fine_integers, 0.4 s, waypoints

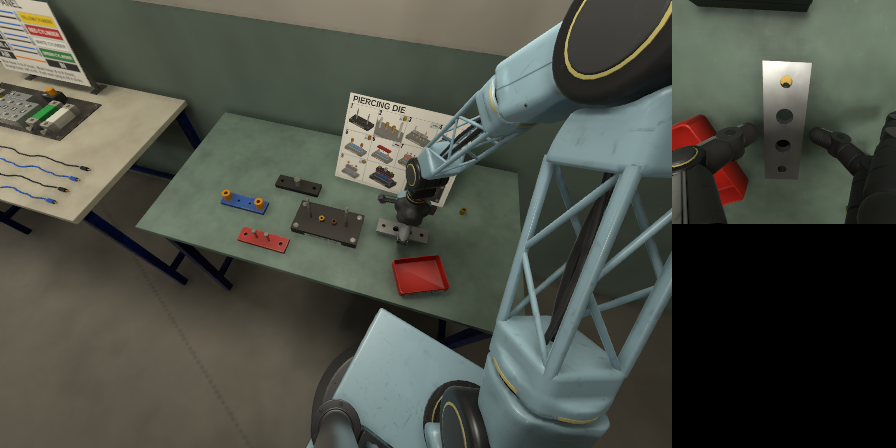R 494 288 39, 0 0 -100, 97 25 0, 61, tips 0 -43 169, 30 122 160, 0 41 171, -30 121 160. Camera -3 240 821, 43 27 -86, 53 -85 0
49404,28769,3944,-19184,-24861,-37,6109,0,-4312,16865,3034,12195,15955,0,4126,17051,-3035,12149,15985

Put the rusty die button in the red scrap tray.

47275,33373,9869,-19184,-24855,-9,3568,0,-3212,15765,3034,12486,15698,0,2570,15972,-3034,12469,15639
